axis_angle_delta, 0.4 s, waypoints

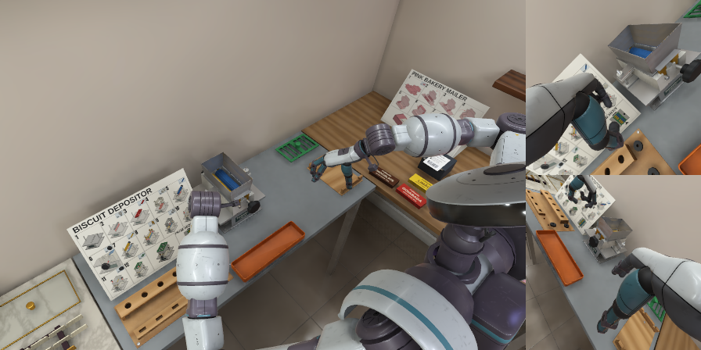R 506 -245 1085, 0 0 -100, 87 49 0, 112, tips 21 -9 153, 33 121 156, 9 125 155. L 696 212 1021, -2 6 -100, -97 25 3, 23, tips 24 -28 133, 25 -88 135, 9 -54 93. Base. Camera 27 564 2052, 50 -47 -73, -66 -75 4

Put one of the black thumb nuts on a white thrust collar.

right position: 0.0 0.0 0.0; rotation: -0.97 0.24 0.02 0.1; gripper: 11.2; thumb: 0.0 0.0 -0.1; index: 0.1 0.6 -0.2; middle: 0.0 0.0 0.0
left position: -4.1 3.4 -12.4; rotation: -0.45 -0.18 -0.87 5.8; gripper: 2.3; thumb: 0.0 0.0 0.0; index: 0.0 0.0 0.0; middle: 0.0 0.0 -0.1
